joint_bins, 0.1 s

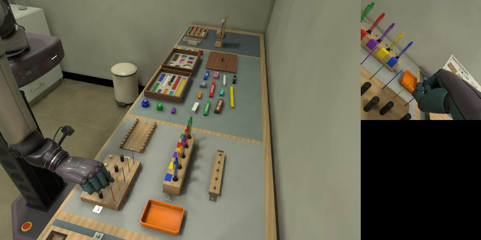R joints 45 68 0 112 -42 -67 -6, 490 -232 76, 49 -10 -87, 87 5 49, 0, tips 35 65 102, 19 43 64, 6 40 64, -10 37 58, -22 38 55. Torso joints 823. Base. Camera 752 -544 649, -16 75 -64, 97 25 5

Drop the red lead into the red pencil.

126 132 129 122 130 130 128 0 128 128 128 128 128 128 128 128 128 128 128 128 128 128 128 128 128 128 128
